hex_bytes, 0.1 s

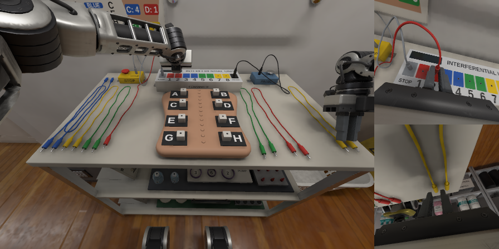R 470 314 254, -1 76 -64, 100 0 -1, 20. L -40 247 581, -1 64 77, 100 2 0, 10. Base. Head 0 46. Camera 345, 0 72 70, 100 0 0

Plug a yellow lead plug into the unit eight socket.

82280182B7FD7FE813D1F7E7802817800800800FFF800800800800800
